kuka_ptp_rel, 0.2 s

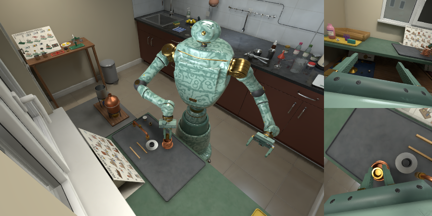R joints 61 27 -82 104 61 -86 -101, 479 -43 107, 41 19 -89, 43 -90 0, 25. L joints -33 28 31 81 -49 67 -142, 290 498 86, 95 -31 -7, -31 -95 -5, 110. Torso joints 358. Base. Camera 1117 285 1058, -63 -36 -69, -48 88 -2

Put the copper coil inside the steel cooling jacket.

R: PTP_REL {A1 2.20, A2 0.44, A3 0.87, A4 2.31, A5 3.62, A6 -3.18, A7 1.56}
R: GRIP(14.6)
